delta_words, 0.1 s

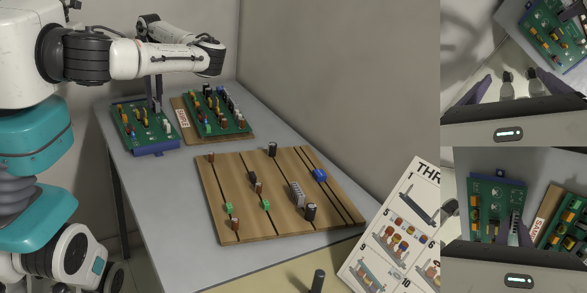R -200 589 1178, 0 100 0, 91 0 42, 20. L -434 466 1077, 0 100 0, 97 0 -23, 128. Base. Camera 643, 2 54 84, 100 -3 0

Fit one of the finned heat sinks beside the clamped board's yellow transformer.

R left 1 down 3 away 4 tipaway 0 close 20 L away 1 tipaway 0
